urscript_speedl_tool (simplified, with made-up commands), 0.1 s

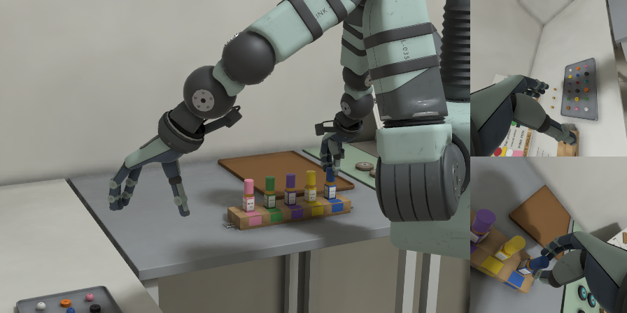R 224 544 1716, 0 100 -1, -26 1 97, 26, tips 13 20 104, 20 58 105, 5 59 105, -9 34 56. L -117 391 1059, 0 100 0, 92 0 -38, 81, tips 13 10 103, 18 -89 104, 3 -89 105, -11 -90 102. Base. Camera 1444, 0 29 96, 100 0 0

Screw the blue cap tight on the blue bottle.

right: speedl(in_tool([0.002, -0.005, 0.005, 0.03, -0.02, -1.70]), a=5)
right: rq_move(173)
right: set_thumb([0.000, 0.000, 0.000])
right: set_index([0.000, 0.000, 0.000])
right: set_middle([0.000, 0.000, 0.000])
right: set_ring([0.000, 0.000, 0.000])
left: speedl(in_tool([0.000, 0.000, 0.000, 0.00, 0.00, 0.00]), a=5)
left: rq_move(0)
left: set_thumb([0.000, 0.000, 0.000])
left: set_index([0.000, 0.000, 0.000])
left: set_middle([0.000, 0.000, 0.000])
left: set_ring([0.000, 0.000, 0.000])
set_base([0.000, 0.000, 0.00])
